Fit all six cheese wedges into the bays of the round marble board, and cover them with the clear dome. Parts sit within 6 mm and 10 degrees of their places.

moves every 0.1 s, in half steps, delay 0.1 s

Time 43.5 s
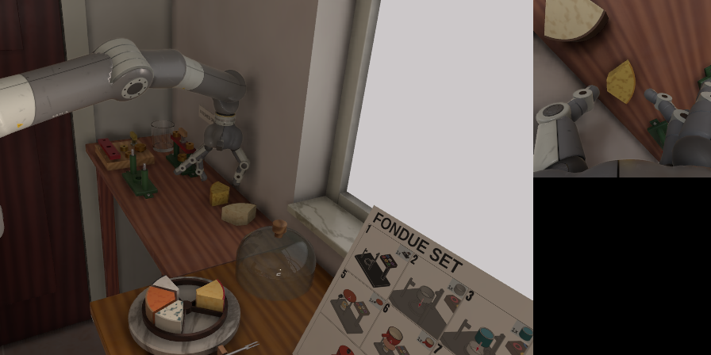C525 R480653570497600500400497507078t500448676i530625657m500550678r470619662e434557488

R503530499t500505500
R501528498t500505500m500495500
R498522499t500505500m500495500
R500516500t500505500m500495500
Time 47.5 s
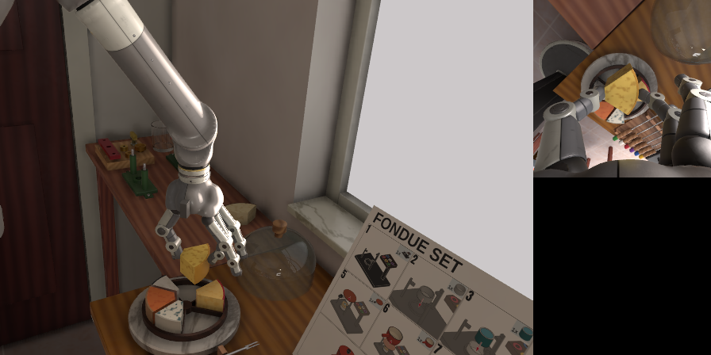C525 R479642450503600500597497476052t500460676i530594676m500536678r470596676e413498436

R524502411497570501500
R522506423500562500500
R516508446498542499500
R508508471498522499500
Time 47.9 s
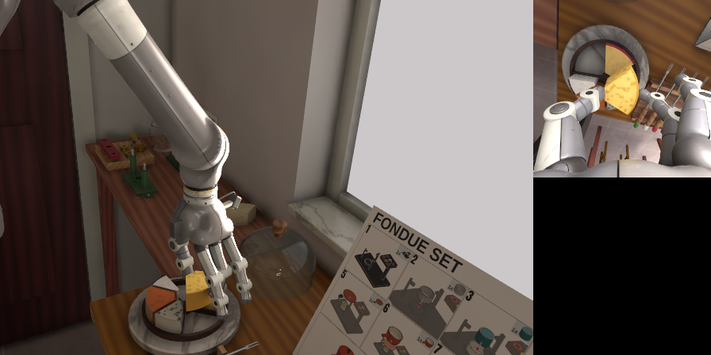C525 R484643431502600498572497431053t500460676i530594676m500536678r470596676e416500433

hold
R500500500
hold
hold
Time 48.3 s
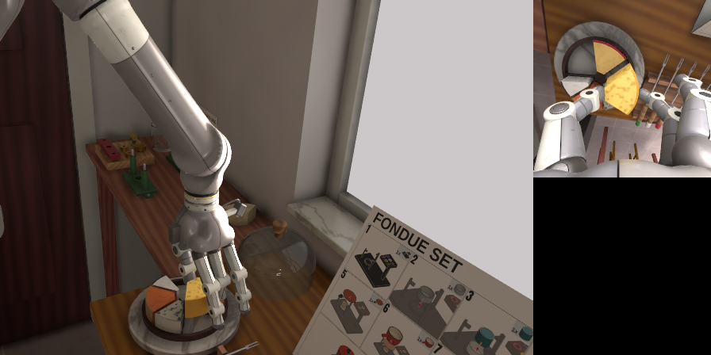C525 R485644429502600498568497427053t500460676i530594676m500536678r470596676e417501433

R500498500500500500500
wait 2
R500514500
R499528502
R497536501
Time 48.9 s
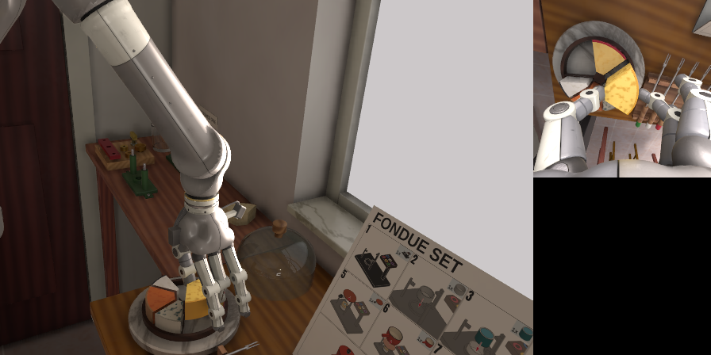C525 R485646429502600498568497427053t500460676i530594676m500536678r470596676e418501433

R497536501
R498534499
R500530500
R500522500
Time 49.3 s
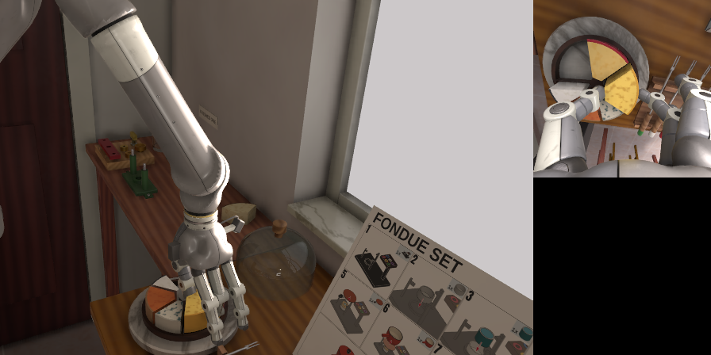C525 R484654429502600498568497427053t500460676i530594676m500536678r470596676e423505433

R500514500
hold
hold
R500500500
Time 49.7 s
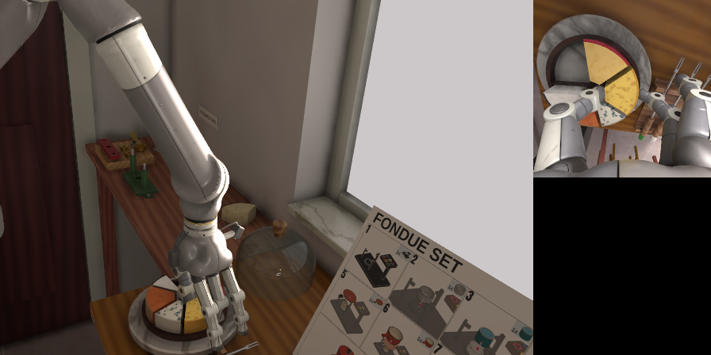C525 R485656429502600498568497427053t500460676i530594676m500536678r470596676e425507433

hold
Rt500505499m500493499
Rt500502500m500498500
Rt500499500m500501500
R500498500t500497500m500502500
R500496500t500496500m500503500
R500490500t500495500m500504500
R497480501t500490500i500514493m500511500r500514492
R492466510500494500500i500520489r500517491
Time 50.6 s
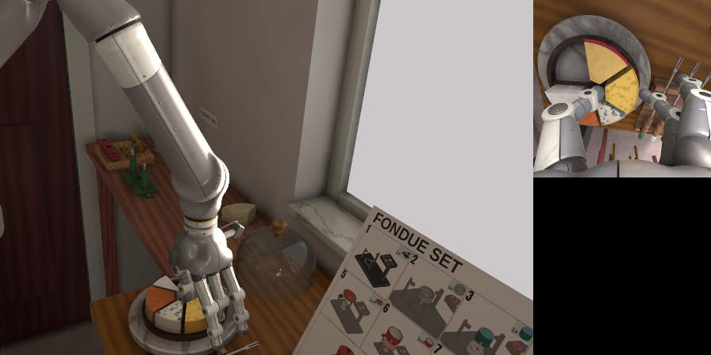C525 R485655429502600498568497427060t500457676i530594676m500540678r470596676e424507433

R485458527500484500500r500517490e465472497
R468470557500464500500i500515490r500515490
R456486586500446500500i500511491r500512490
R451496608499434502500i500509493r500509493
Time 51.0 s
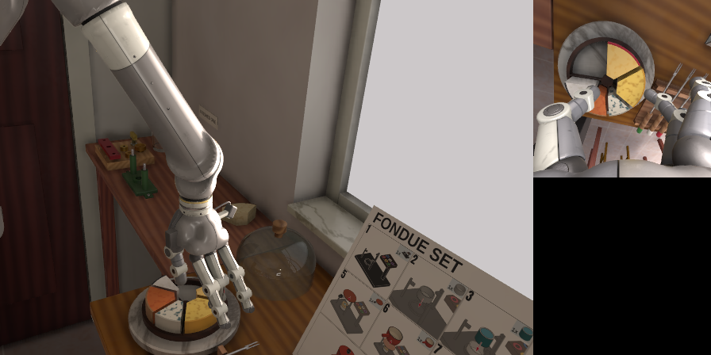C525 R481648435503600498578496437077t500449676i530615665m500549678r470615665e417501434

R454500617499426502500i500506495r500504496
R462502618500422500500r500505496
R471500617502422501500
R482500614501424503500
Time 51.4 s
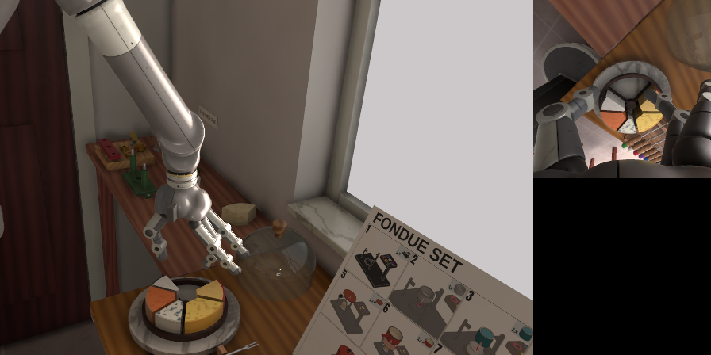C525 R471648461504600499599496489078t500448676i530624657m500550678r470622660e413499440

R493500614502424501500r500501499
R504500613502424501500
R512500614500424500500
R524500611500424500500
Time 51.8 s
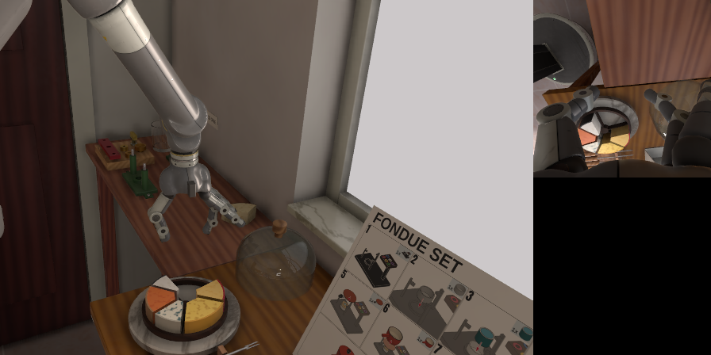C525 R469647487503600501588497547078t500448676i530624657m500550678r470625657e417503447

R532500610502424501500
R544500608502424501500e553558524
R555502607502424501500e556568529
R563504606503426499500e555576538
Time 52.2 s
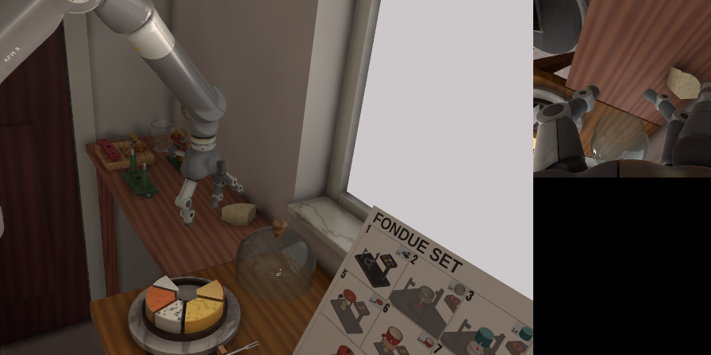C525 R476647512501600502546498589078t500448676i530624657m500550678r470625657e427513454

R569508603503428499500
R569518589503434499500
R565526575501444498500
R548522552501462498500
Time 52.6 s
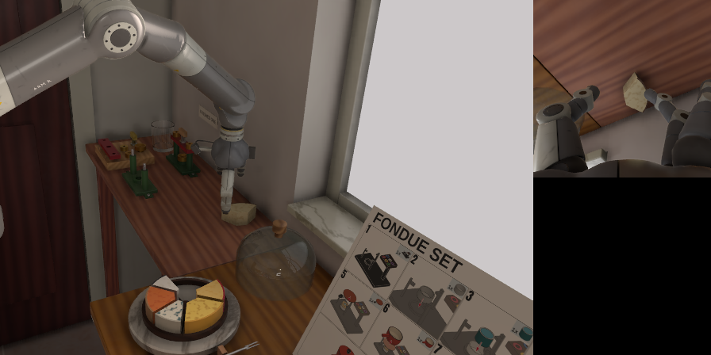C525 R490650534498600503492497600078t500448676i530624657m500550678r470625657e438533464

R526514528503480499500
R513504511503490497500
hold
hold
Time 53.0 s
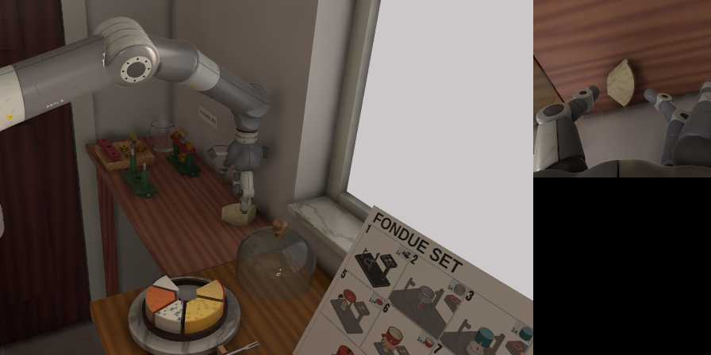C525 R497653542498600503472497596078t500448676i530624657m500550678r470625657e441545470

hold
hold
hold
hold
R500512500t500505500m500495500
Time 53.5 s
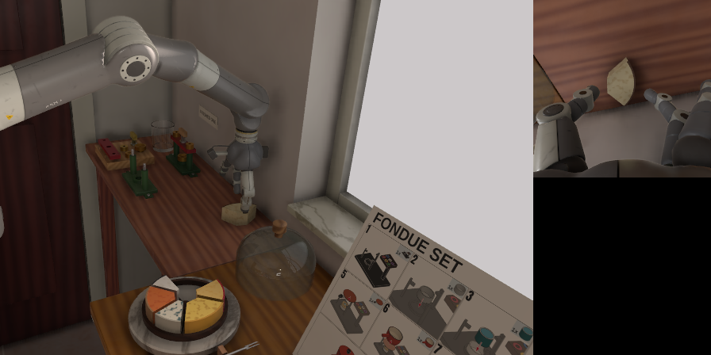C525 R497653542499600503472497596078t500448676i530624657m500550678r470625657e441544470

R501526498
R501532498t500505500m500495500
R500528500t500505500m500495500
R500522500t500505500m500495500
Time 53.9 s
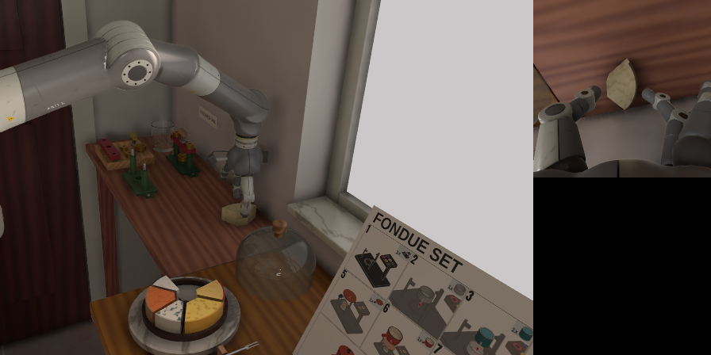C525 R498658541499600503472497596070t500452676i530624657m500545678r470625657e442547470

R500514500t500505500m500495500
R500508500t500505500m500495500
Rt500505500m500495500
Rt500505500m500495500
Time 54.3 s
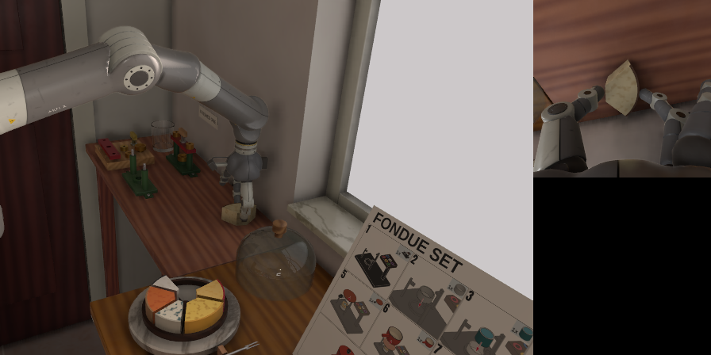C525 R498661542499600503472497596059t500457676i530624657m500540678r470625657e442549471

Rt500505500m500494500
Rt500502499m500496499
R499490497t500505499i500495504m500492498r500496503
R497476491t500506498i500493506m500490497r500493506
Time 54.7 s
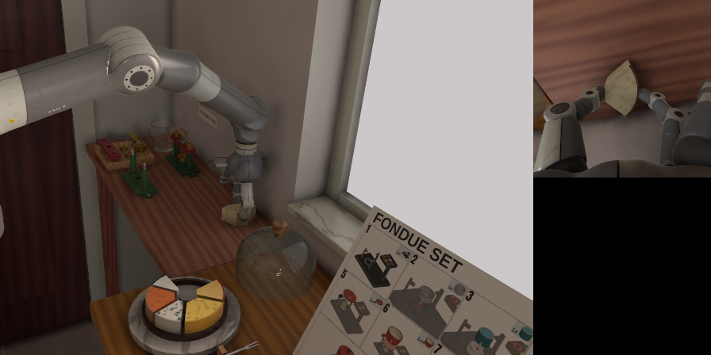C525 R498661541499600503472497596054t500460676i530624657m500537679r470625657e442549471

R492448468500502500500t500507499i500492506m500490498r500493506
R486424440500506500500i500492506r500492506
R480418409500510500500i500492506r500492506
R473432385500512500500i500492505r500492506e474402409
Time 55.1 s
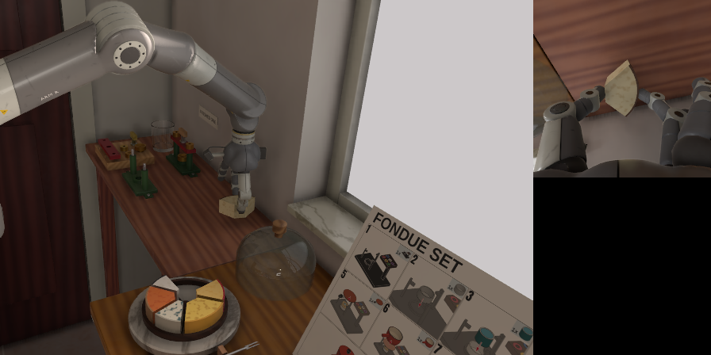C525 R495649532499600504475496597052t500461676i530615665m500537678r470615665e440537464

R471460374499514502500i500492505r500492505
R470484371499514502500i500492505r500492505
R471496374499514502500i500492505r500492505
R471498374499514504500i500492505r500492504
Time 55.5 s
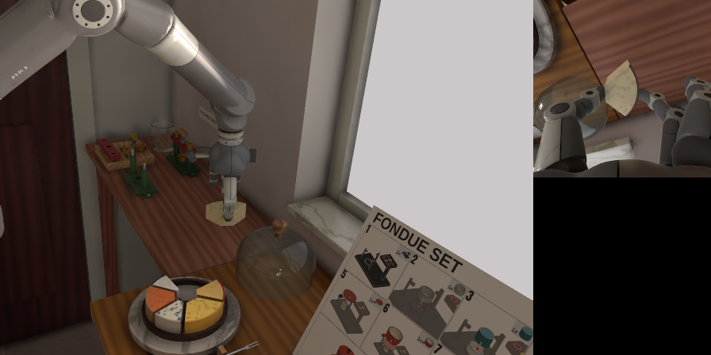C525 R489642504500600504485496599052t500461676i530605671m500537678r470606671e434518445

R469498373497512503500i500492504
R471498374497512501500
R471498374499514502500i500496502r500496502
R470500376499514502500
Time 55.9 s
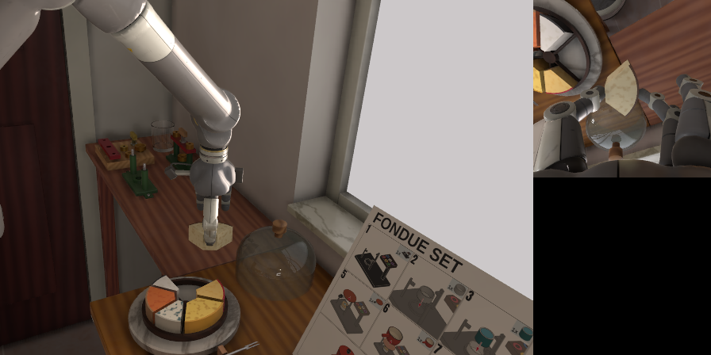C525 R482641476500600504495496600052t500461676i530597675m500537678r470599675e425507430

R475504388499512502500
R478508408499510502500
R486508440497506501500e488494473
R493506470
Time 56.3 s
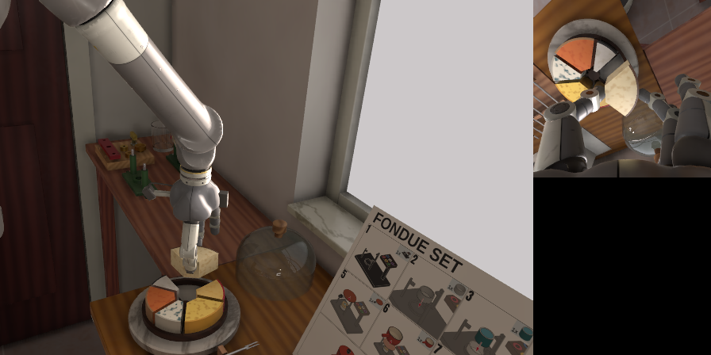C525 R477643453500600504504496600052t500461676i530595676m500537678r470596676e418502419

R497504491
hold
hold
R500498500500502500500
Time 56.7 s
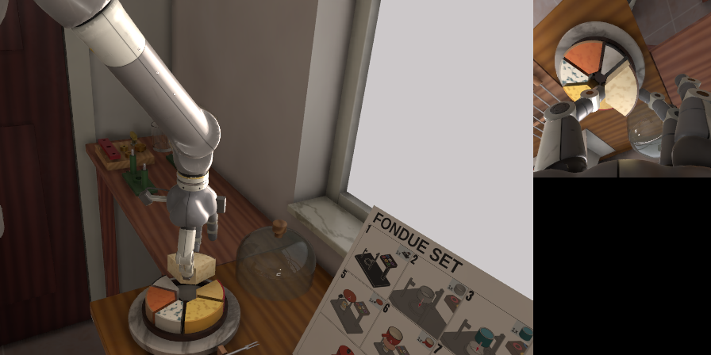C525 R476644451499600503504497600052t500461676i530595676m500537678r470596676e418502417

hold
hold
R500512500
R500526500
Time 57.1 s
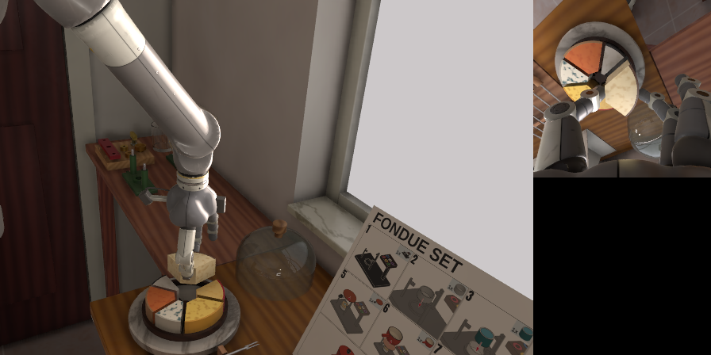C525 R476644451500600503505497600052t500461676i530595676m500537678r470596676e418502417

R501534503
R499536502
R500534500
R498530499
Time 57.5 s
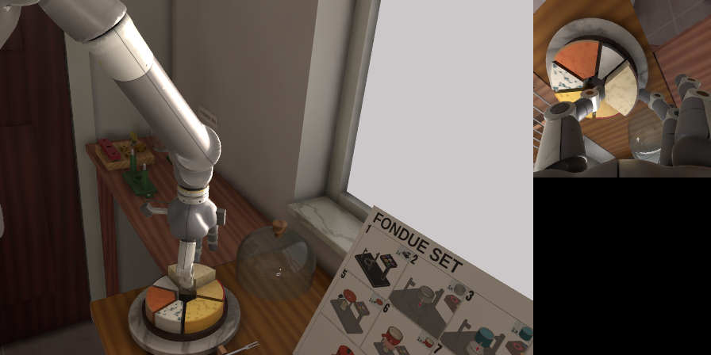C525 R476652451499600503505497600052t500461676i530595676m500537678r470596676e422505418

R500522500
R500514500
R500504500
hold
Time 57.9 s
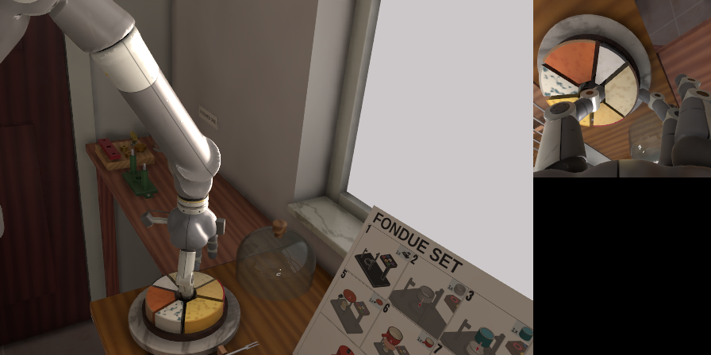C525 R477656451499600503505497600052t500461676i530595676m500537678r470596676e426508418

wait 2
Rt500503499m500495499
Rt500501500m500499500
R500498500t500498500m500502500
R500496500t500497500m500503500
R500488500t500496500m500504500
R501476503t500494500i500508496m500506500r500508496
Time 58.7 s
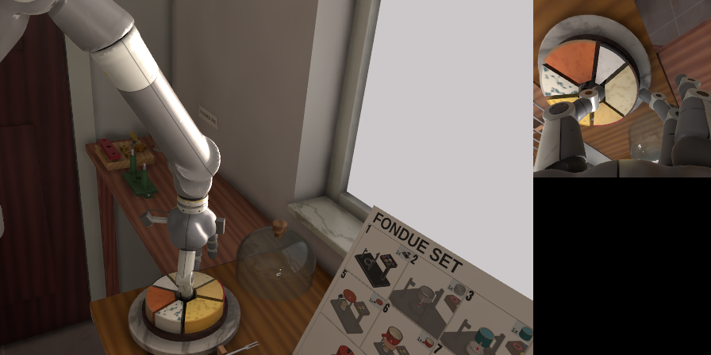C525 R476656451499600503505497600057t500458676i530595676m500539678r470596676e425508418

R512450508500496500500i500517491r500517491
R528426516500490500500i500517490r500520487
R556412534498482499500i500514490r500518487
R579410552498474499500i500507494r500511491
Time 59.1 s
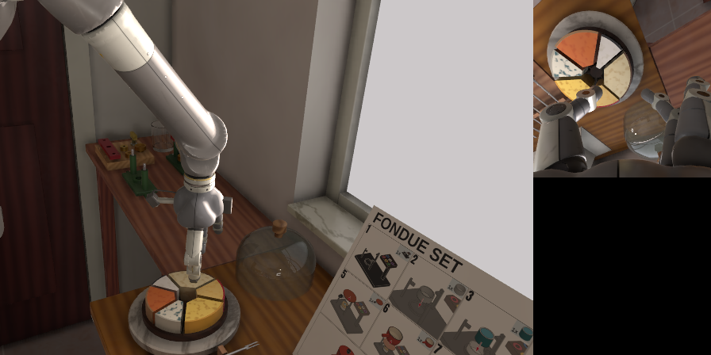C525 R481643454500600503499497600067t500453676i530611668m500544678r470613667e421504418

R595428562497470501500i500508494r500511491
R603450564497468501500i500508494r500508494
R604476567498466499500i500507494r500505496
R600494566499466497500i500505496r500503497
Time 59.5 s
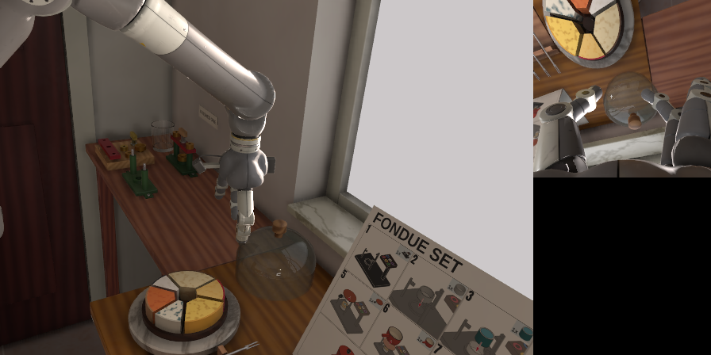C525 R502628467499600501475498597068t500453676i530617664m500544678r470622659e427509423

R590502558499470497500i500505496
R576502549499476497500i500505496
R550502532499484497500i500505496e533546522
R525502515499492497500i500504496
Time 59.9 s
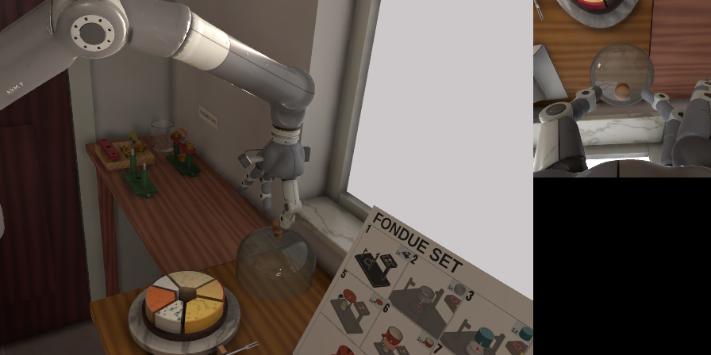C525 R521628479499600500455499590068t500453676i530621660m500544678r470625657e440524432

R509500503501496498500
Ri500504496
Ri500503497
hold
hold
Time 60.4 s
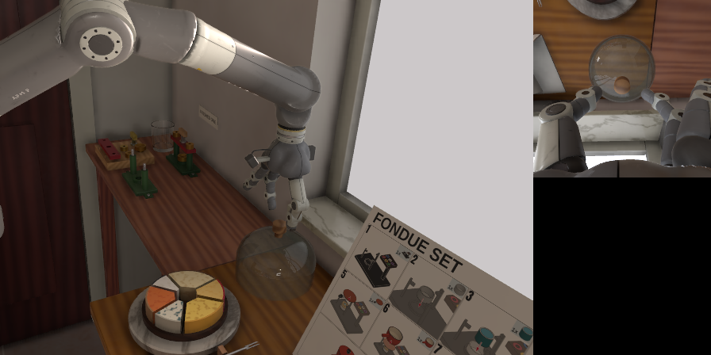C525 R523628480500600500453500588068t500453676i530621661m500544678r470625657e442527433

R500514500t500509500i500504496m500491500
R499528502t500512500m500488500
R499534502t500512500m500488500
R500530500499500497500t500512500m500487500
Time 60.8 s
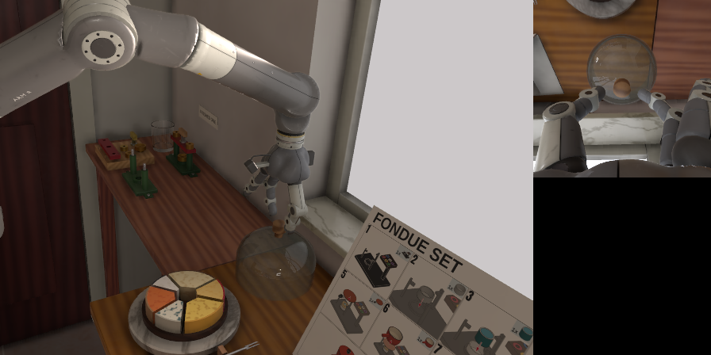C525 R523632481500600500453500588052t500461676i530620661m500536678r470625657e443528433

R498524499t500513500m500487500
R498518499t500513500m500488500
Rt500504499m500495498r500499501
Rt500508497i500502498m500486495r500495505
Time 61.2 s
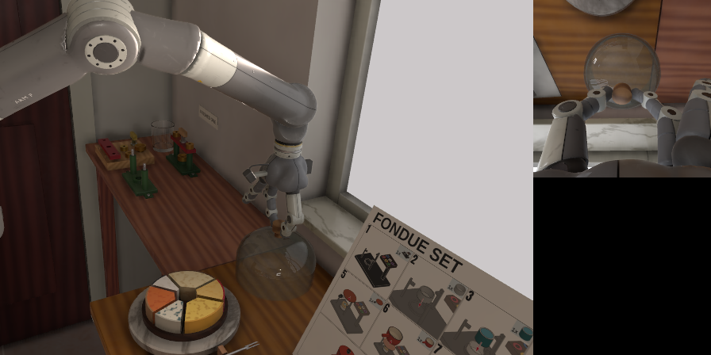C525 R523637481501600500453501588029t500473677i530620661m500525679r470625657e444530433

Rt500514494i500498501m500474489r500493506
Rt500518493i500495504m500470487r500493506
R500500500i500495504r500492506
Rt500519493i500496503m500469487r500492506
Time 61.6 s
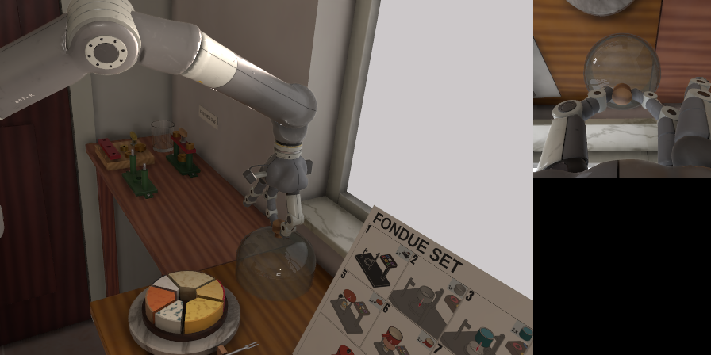C525 R523637481501600500453501588026t500474675i530613667m500524678r470618663e444530433

R500498500i500497502r500492506
R498490499i500497502r500492505
R496476494r500492505
R481444481i500498501r500494504
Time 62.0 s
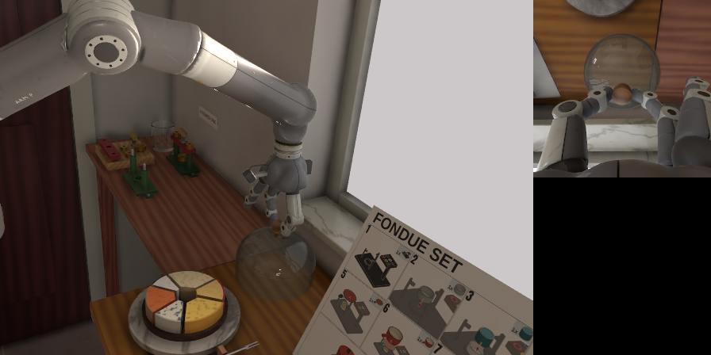C525 R522636480500600500453501588026t500474675i530609670m500524678r470608670e444530433

R461418466r500493504
R443408451i500498501r500496502
R428422438i500496502r500498501
R424452432501500503500i500496502r500498501
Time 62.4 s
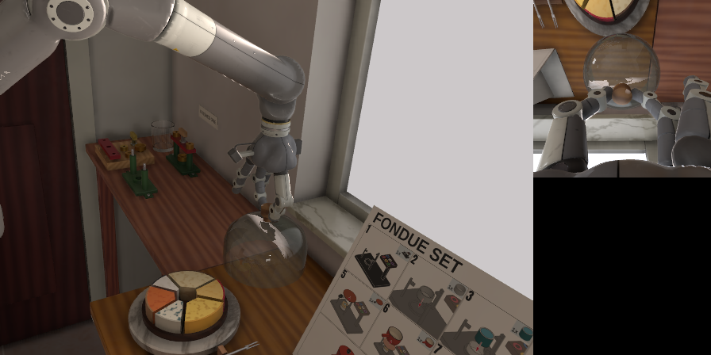C525 R513620472502600500453501588026t500474675i530606671m500524678r470601674e435517427

R422480429i500496502r500497501
R422492429i500495502r500498501
R422494429r500498501e436458466
R421494429i500495502r500497501
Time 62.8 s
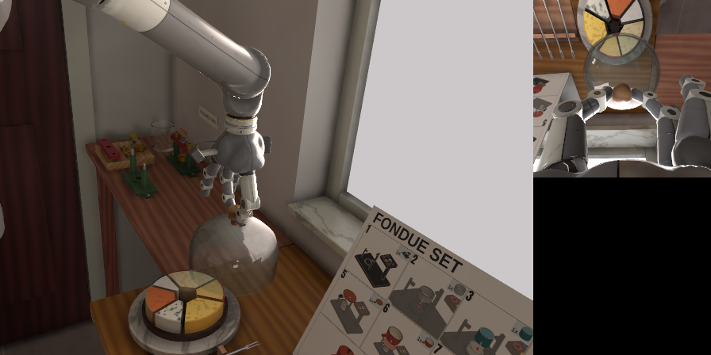C525 R496617456501600501453500588026t500474675i530600674m500524678r470599675e418502418

R422496429i500495502r500498501
R432500439
R443504451r500498500
R464506469
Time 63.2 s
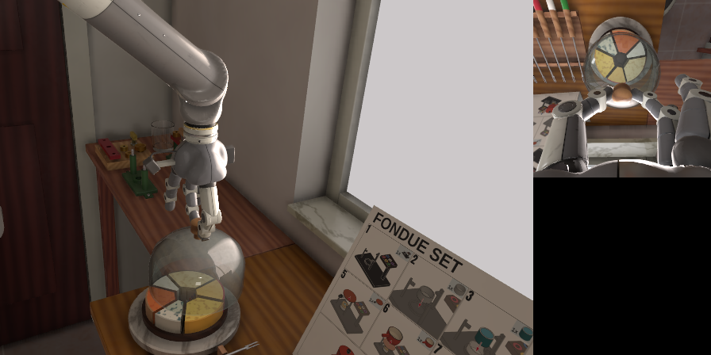C525 R480617442501600501453500588026t500474675i530595676m500524678r470597676e403494414

R482504483
hold
hold
hold
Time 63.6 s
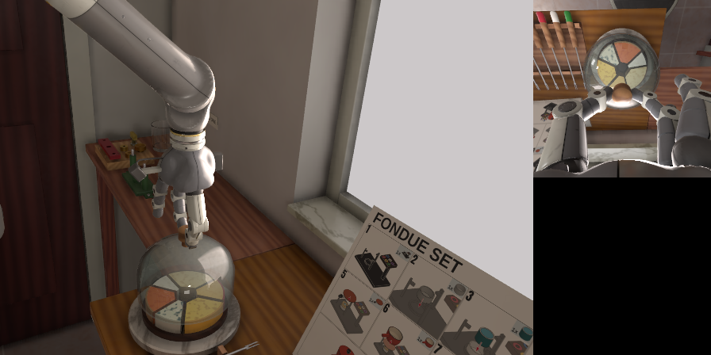C525 R476619438500600501453500588026t500474675i530595676m500524678r470594676e399492413

hold
hold
R500498500490500518500
R504502501480500533500
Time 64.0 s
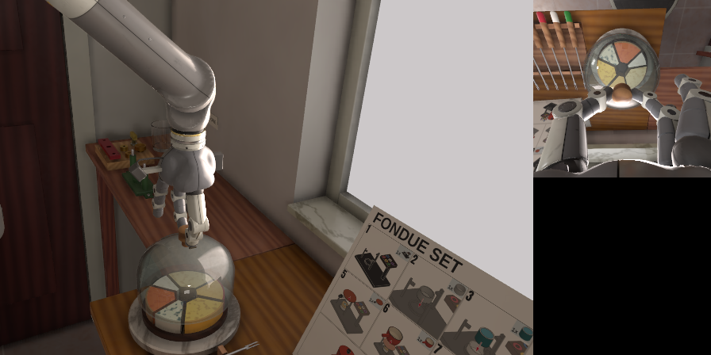C525 R476619438498600499453500588026t500474675i530595676m500524678r470594676e399492413

R509508505475500542500
R507508504475500544500
R501514504483500530500
R499520502
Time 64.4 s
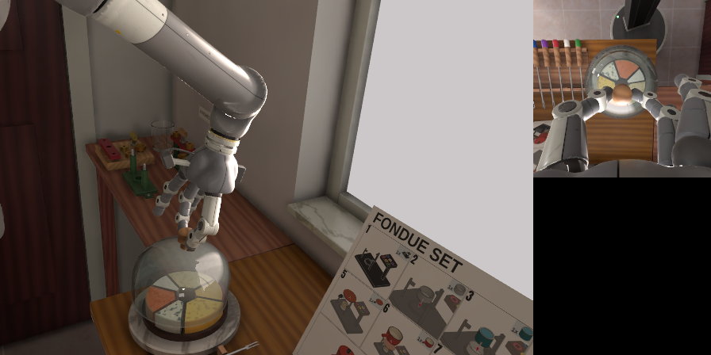C525 R477621439469594483453500588026t500474675i530595676m500524678r470594676e419503416

R496522499497500503500
R496526499
R500528500
R500524500
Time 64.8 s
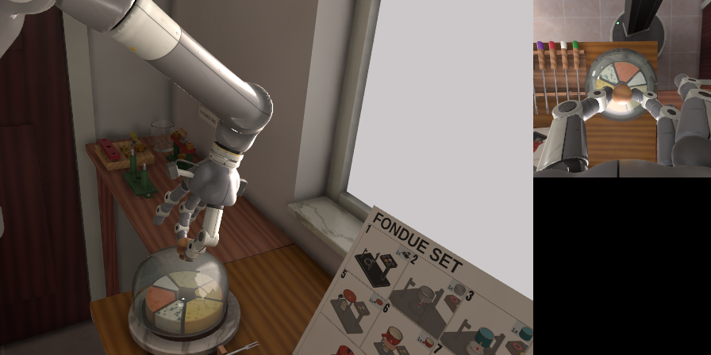C525 R476627438466592481453500588026t500474675i530595676m500524678r470594676e425508417

R500520500
R500514500
R500502500
hold
